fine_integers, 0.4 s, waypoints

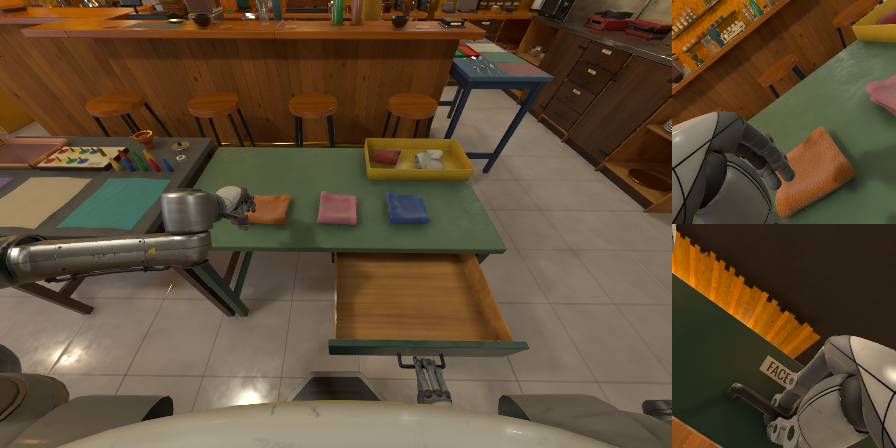R 233 -233 684, 96 1 -29, 29 0 96, 0, tips 18 46 133, 25 55 136, 5 52 133, -11 56 130. L 560 254 933, 18 -1 -98, -98 1 -18, 42, tips 14 -22 134, 25 -79 135, 7 -80 135, -11 -80 131. Base. Head 0 50. Camera 131 1 1415, 64 0 -77, 0 -100 0
23292,-23300,68362,14208,14314,10571,0,1790,4604,13302,2532,5518,13575,540,5179,13266,-1082,5572,13038,55988,25399,93254,-21183,21408,-2044,4194,1380,-2160,13416,2472,-7942,13540,676,-8007,13507,-1136,-8030,13126,0,0,0,-16,8715

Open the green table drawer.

21802,-23448,68526,14198,14307,10548,0,2208,8149,11269,1890,3068,12300,540,4550,12894,-1158,5247,12866,55947,25361,93294,-21180,21405,-2049,4202,1350,-2180,13396,2471,-8002,13538,679,-7938,13506,-1133,-8034,13122,-4,-1,0,-11,8715
